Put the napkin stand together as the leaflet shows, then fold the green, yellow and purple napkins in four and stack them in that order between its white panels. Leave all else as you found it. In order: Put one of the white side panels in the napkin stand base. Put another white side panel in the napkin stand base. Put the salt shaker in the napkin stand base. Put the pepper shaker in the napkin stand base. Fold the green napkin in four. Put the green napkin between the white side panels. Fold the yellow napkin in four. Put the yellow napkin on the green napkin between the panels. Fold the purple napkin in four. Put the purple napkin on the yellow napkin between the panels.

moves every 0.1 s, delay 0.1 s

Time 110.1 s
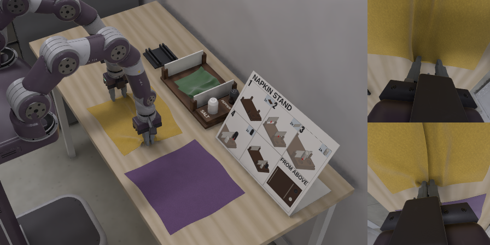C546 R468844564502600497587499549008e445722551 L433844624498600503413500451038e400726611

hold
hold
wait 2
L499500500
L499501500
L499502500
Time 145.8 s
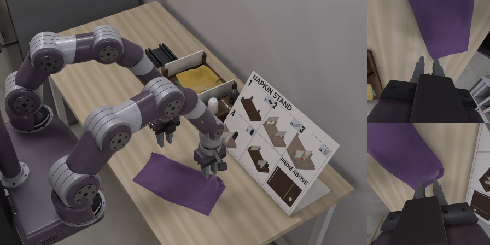C546 R520822509502600503586497551023e485710481 L484823544498600498414497449024e444710535

R469490490501529502500 L520491488497528499500
R469493492502529501504 L520494486497528499504
R469495494502529501500 L521496486497528498500
R468496494502528502503 L521496485497528498504
R469497494502527502500 L519496485497527499500
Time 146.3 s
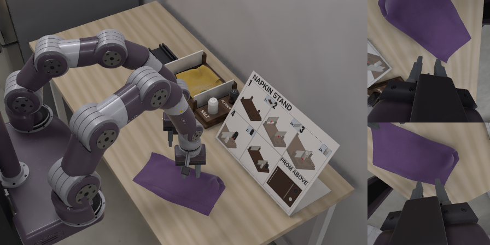C546 R503817504503600506600497494036e475699479 L496818536497600494400498506037e449713531

R472496494502525501500 L518496486498525499500
R478497495502519501500 L513498489498519499500
R486498497501512501500 L508498493498512499500
R493499499500506501500 L503499497499505499500
R497499500 L501499499500501499500
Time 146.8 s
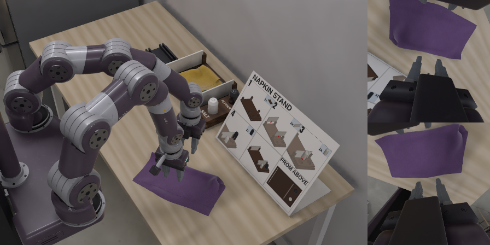C546 R492816502504600508592500460036e470695478 L504817531495600492409499541037e452717529

hold
hold
hold
R498505500501501500500 L499505500499501500500
R497512501502502499500 L499512500498502501500
R497522501504503498500 L499522500497503501500
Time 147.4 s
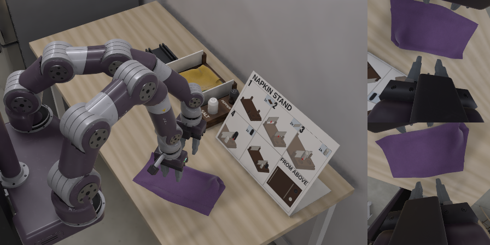C546 R491818502504600509591500458036e470697479 L504818530495599491409500542037e453719529

R496531500505504497500 L500530500496504501500
R495535500505505497500 L499535499495504502500
R494534500504504497500 L499535499495504502500
R495530499503503498500 L499531500496503501500
R497525500503502499500 L499526500
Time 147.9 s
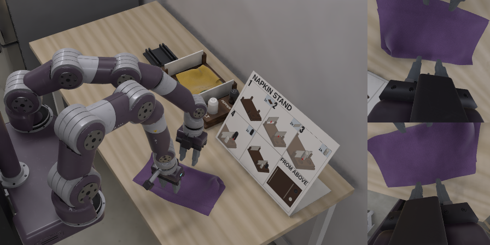C546 R489836503509598515588500452036e466716476 L504835530490598484413499548037e457737532

R498517500 L499518500
R499510500 L499511500
R499504500 L499504500
hold
hold
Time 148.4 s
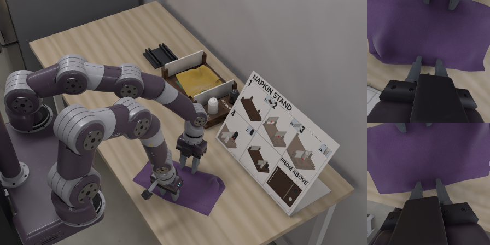C546 R489843503509598517587500451036e465722474 L504843530490598483413500549037e457742532

hold
hold
L499500500
R499501500 L499501499
R499502500 L499502499
R499502500 L499503499
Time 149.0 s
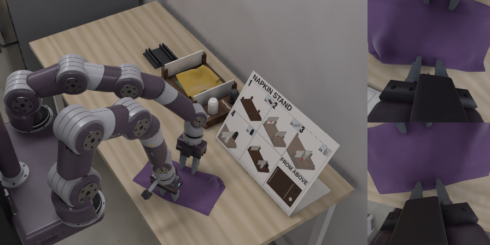C546 R489843503510598518587500451036e465722474 L504843530490598483413500549037e457742532

R499501500 L499503499
R499501500 L499502499
R500502500 L498502499500501500503
R500502501
R500502500500500500503
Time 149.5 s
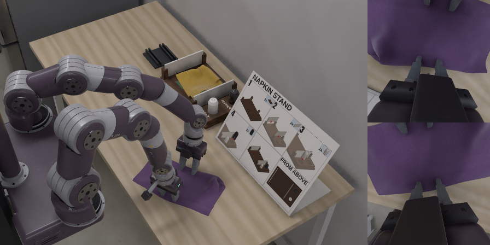C546 R489844503510598518587500451036e465723474 L504844530491598483413500549039e457743532

R500502500 L499503500500500501497
R500502500500500500490 L499503499500500500490
L499502499
R501502499500500500490 L499502499499500501490
L500502498
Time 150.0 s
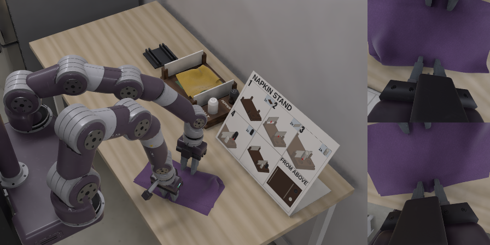C546 R489844503510598517587500451019e466723475 L504844530491598483413501550021e458744532

R501502498500500500490 L500503498500500500490
hold
R500501498500500500495 L499502499500500501495
R501502498 L500502499500500501495
hold
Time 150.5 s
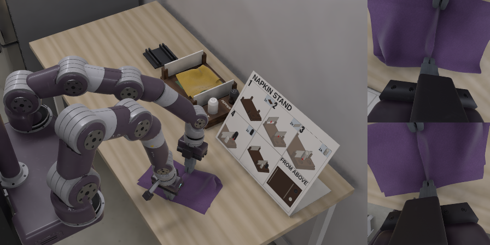C546 R490844503510598517587500451002e466723474 L505844530490598483413500550003e458744531

hold
hold
hold
R500494499500499500500 L499495499500499500500
R500484499 L498485499500498500500
R501469499500497500500 L498468499500497500500
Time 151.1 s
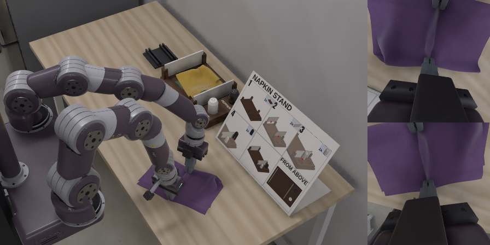C546 R491841502509598518587500452002e466720474 L505842529490598483413500549002e458741531

R500457499500495500500 L495456500500495500500
R499453498500491500500 L490452501500491500500
R498455497500487500500 L484454501500487500500
R497459497500483500500 L479458501500483500500
R496463496499480500500 L475461501500480501500
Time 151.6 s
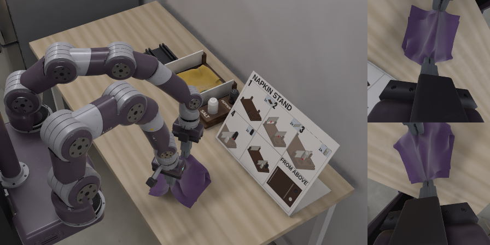C546 R490818501506598520595500470002e462701467 L499819530495598481405501530002e451716532

R494468496499478500500 L472466501500478501500
R494471498500477501500 L470470500500477501500
R492476499500476501500 L468475497499477501500
R491480500499476500500 L467479495499477501500
R490482501499476500500 L466482495500476501500
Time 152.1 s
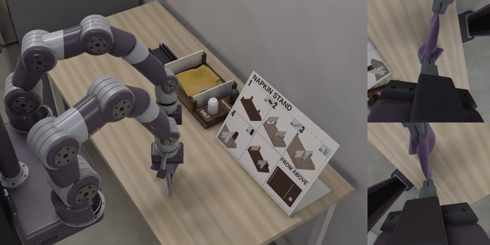C546 R487803500498598520599500512002e456692461 L483804529503598480401501489002e436696531

R490482501500477500500 L466482496500476501500
R490484501500478501500 L467483496500478501500
R490485500500479501500 L469485495500479501500
R493488500500484500500 L476488496500484501500
R495493500500490500500 L484492498500490501500
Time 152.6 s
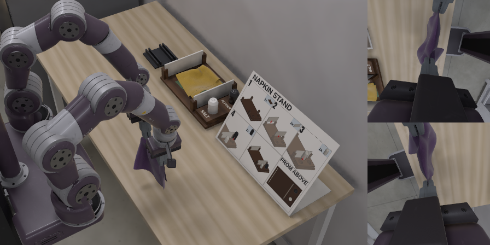C546 R482796501491598518588500547002e453689459 L468796527511598483411501454002e423685529

R497497500 L492496499500495501500
hold
R500499500500500500500
hold
hold
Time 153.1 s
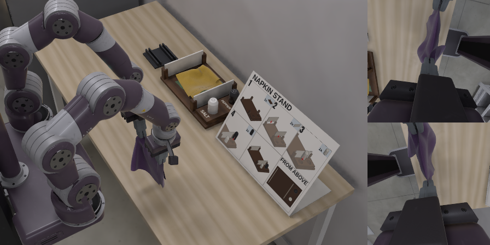C546 R482795501490598517585500552002e453688459 L466795527511598483415500448002e419683528

hold
hold
hold
B503503500
B509509500
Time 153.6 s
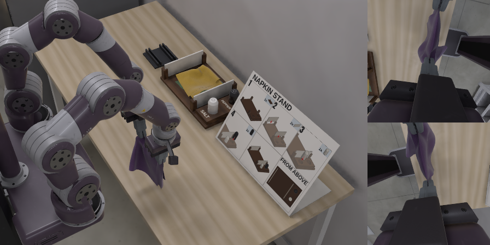C546 R482794501490598517585500552002e453688459 L466795527511598484415501448002e419683528

R499500501 B516517500
L500501504 B523524500
B529530501
B534535501
B538540501
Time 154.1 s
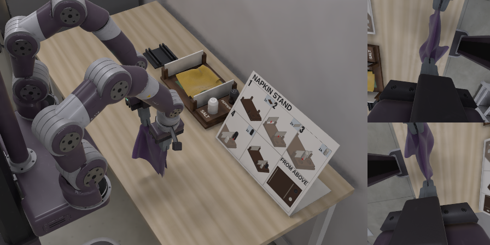C546 R486795520490598517585500552002e457688478 L470795546511598484415501448002e423683547

B542544500
B546547500
B548549501
B548550501
B547549501
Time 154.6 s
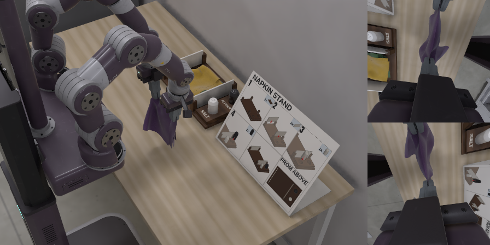C546 R493795555490598517585500552002e464688513 L477795581511598483415500448002e430683581

B546548501
B543545501
L499499498500500500500 B540542500
B535537500
B531532501
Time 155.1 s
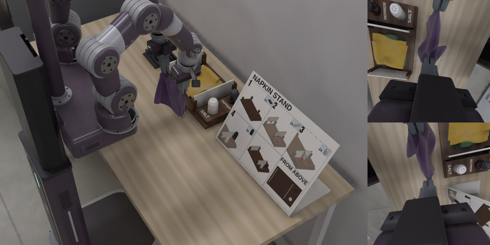C546 R499795587490598517585500552002e470688544 L483795613511598483415500448002e437683613

B525525501
B519519500
B511512500
hold
hold
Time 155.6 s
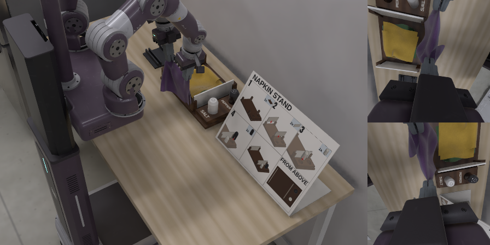C546 R502795600490598516585500553002e473688557 L486795625511598483415500447002e439683625

hold
hold
hold
hold
hold
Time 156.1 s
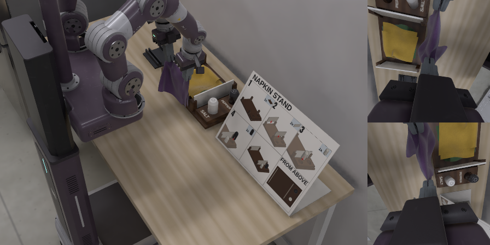C546 R502795599489598517585500553002e473688557 L486795625511598483415500447002e439683625

hold
hold
hold
hold
hold
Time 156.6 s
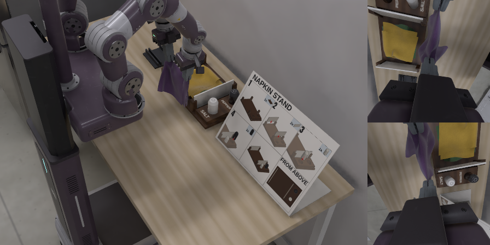C546 R502795599490598517585500553002e473688557 L486795625511598483415500447002e439683625

hold
hold
hold
hold
hold
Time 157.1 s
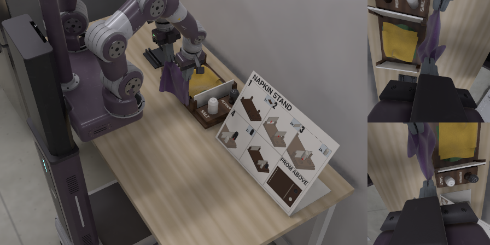C546 R502795599490598517585500553002e473688557 L486795625511598483415500447002e439683625

hold
hold
hold
hold
hold
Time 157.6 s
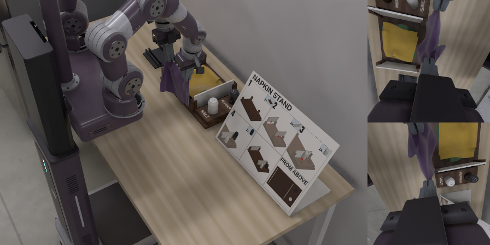C546 R502795599490598517585500553002e473688557 L486795625511598483415500447002e439683625

hold
hold
hold
hold
hold
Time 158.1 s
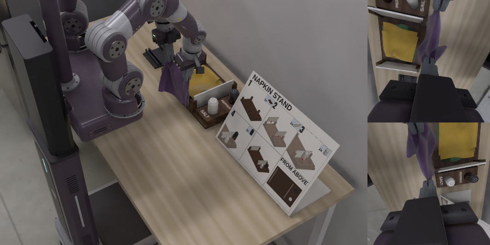C546 R502795599490598517585500553002e473688557 L486795625511598483415500447002e439683625

hold
hold
hold
hold
hold
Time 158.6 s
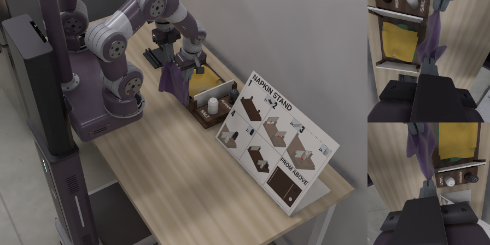C546 R502795599490598517585500553002e473688557 L486795625511598483415500447002e439683625

hold
R498501506 L498501506
R497503514e507499513 L497503514e499501503
R497506525 L497506525e502505513
R498510533e512506527 L497509533e502503509
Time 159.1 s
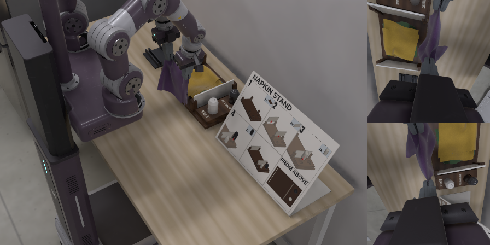C546 R501796603489598517585500553002e474688559 L485796629511598483415500447002e439684627

R502516533 L502516533e510514520
R508522529 L508522528e518519520
R517527523 L516527523
R524529519 L523529519501499500500
R528528517 L527529517
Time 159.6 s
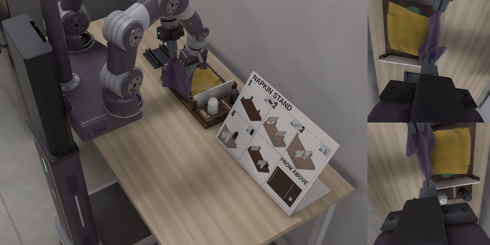C546 R508809619489598516585501553002e485701575 L492809645510598483415499447002e450696639

R529527518 L529528518
R529527518 L530527519
R529527519 L529526519
R530524519501500499500 L529524518
R530519518 L529520518
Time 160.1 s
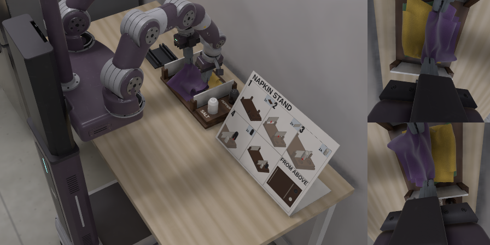C546 R524824630489598516585501553002e497719584 L508824655510598483415499447002e462714646

R528515517 L528515517
R525512515 L525512515
R519511511 L518512511
R512511506501500499500 L512512507
R505509502 L505509503
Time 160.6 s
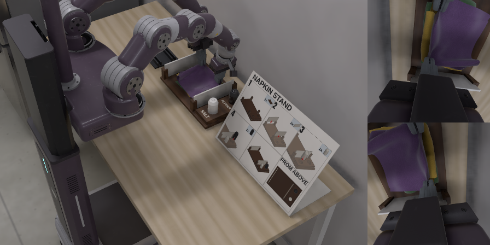C546 R535832637489598516585501553002e503733588 L519832663510598483415499447002e468728650

R502506500501500499521 L501506500500500499521
R501502500 L500502499
R501499501 L501499500
R500496501 L501496500
R500492500 L500492500
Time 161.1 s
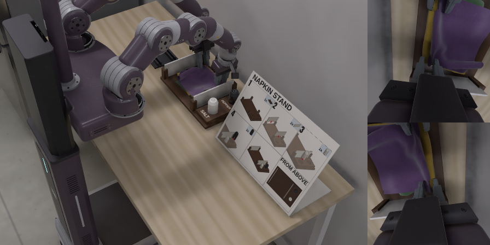C546 R536833637490598517585500553023e503734588 L520833663511598483415500447023e468729650

R499481499 L499481499
R497471496 L496471498
R491465489 L488465495
R486465482500500500508 L478465493500500500508
R481471473 L468471491
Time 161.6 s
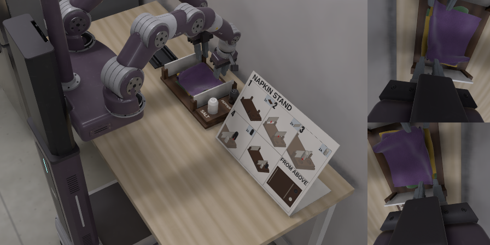C546 R534819634490598517585499553031e500720585 L516819662511598483415501447025e463715648

R478478465499500501512 L462478490500500500518
R478484459 L459484490
R479488456499500501512 L457488490500500501512
R479491455 L456491490
R479491455499499500511 L456491490500501501512
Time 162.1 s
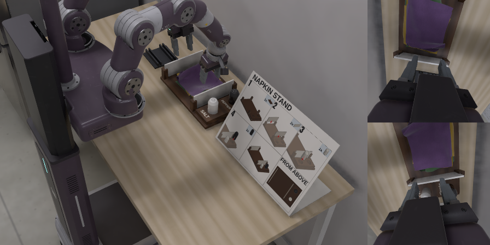C546 R522810613490598518585499553055e492703572 L494811657512598484416501446055e450699645

R478491455 L456491490
R478491454499500501513 L456491490499500501512
R479491454 L456491490
R479491455499500501510 L457491490500500501511
R479492457 L458491490
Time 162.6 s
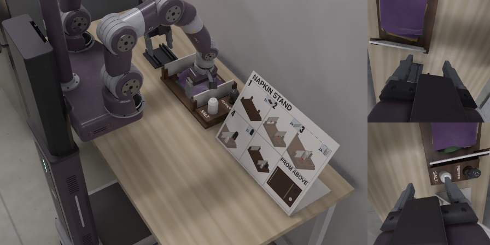C546 R511806589490598518585499553089e483693557 L471806652512598483415501447090e436689642

R481492460499500500505 L461492491500500501504
R486494469 L470494493
R490496480 L480496495
R495498490 L490499498
L497500499
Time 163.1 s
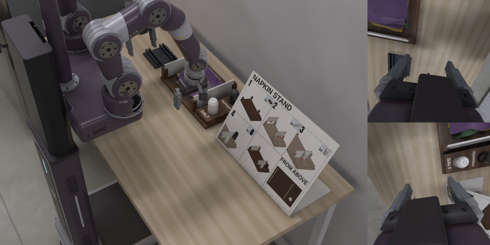C546 R504803575490598517585499553094e477689549 L457803649512598484416501447094e427685639

hold
hold
hold
hold
hold
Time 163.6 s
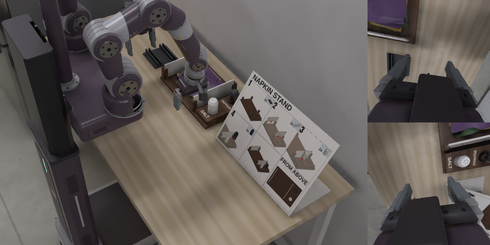C546 R504803575490598517585500553094e477689549 L457803649511598483415500447094e427685639

hold
hold
hold
hold
hold
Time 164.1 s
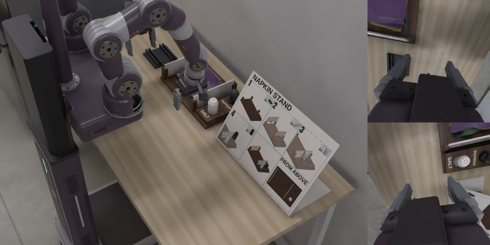C546 R504803575490598517585500553094e477689549 L458803649511598483415500447094e427685639

hold
hold
hold
hold
hold
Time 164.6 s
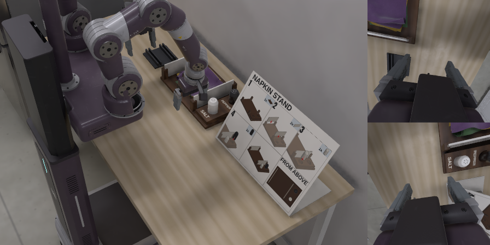C546 R504803575490598517585500553094e477689549 L458803649511598483415500447094e427685639

done
